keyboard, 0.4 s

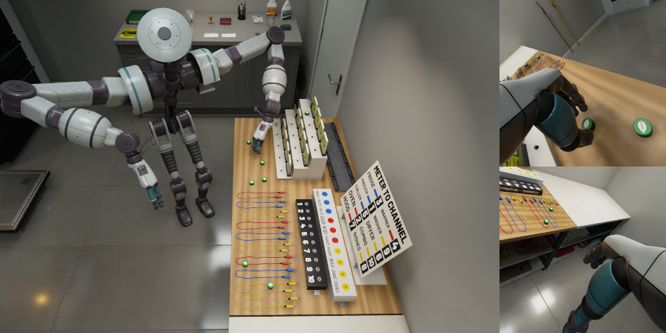R -409 1096 853, 0 100 0, 50 0 -86, 119, tips 21 -14 152, 30 130 154, 6 130 155. L 73 1300 1371, -1 100 -4, 41 4 91, 38, tips 21 -29 153, 30 -87 155, 6 -87 154. Base. Camera 2194, 1 73 68, 100 -1 0

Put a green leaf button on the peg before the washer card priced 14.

L> a1 f21 s1 x10 thumb 0 -6 0 index 0 7 0 middle 0 6 0
